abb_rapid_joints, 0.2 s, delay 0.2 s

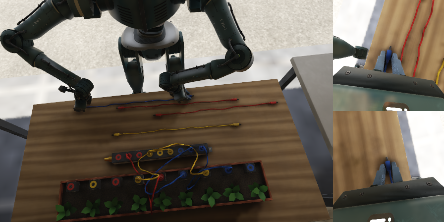R joints 45 68 -87 119 38 -92 -29, 299 -393 835, 1 -51 -86, -100 -1 0, 19. L joints 76 21 -122 110 71 -91 15, 291 168 835, -6 50 -86, 99 11 0, 19. Torso joints 471. Base. Camera 752 58 1729, -40 -1 -92, 8 100 -4
T_ROB_R: MoveAbsJ [44.8,67.8,-87.5,118.8,38.2,-91.7,-28.6], vmax, fine, tool0;
T_ROB_R: g_MoveTo 18.7;
T_ROB_L: MoveAbsJ [75.8,20.7,-121.7,110.3,70.5,-91.3,14.7], vmax, fine, tool0;
T_ROB_L: g_MoveTo 19.3;
Set_torso [471.2];
Set_base [0.0,0.0,0.0];

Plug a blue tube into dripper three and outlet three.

T_ROB_R: MoveAbsJ [44.7,67.7,-87.5,118.7,38.2,-91.7,-28.5], vmax, fine, tool0;
T_ROB_R: g_MoveTo 0.0;
T_ROB_L: MoveAbsJ [75.8,21.0,-121.8,110.5,70.3,-91.0,14.7], vmax, fine, tool0;
T_ROB_L: g_MoveTo 0.2;
Set_torso [470.1];
Set_base [0.0,0.1,0.0];
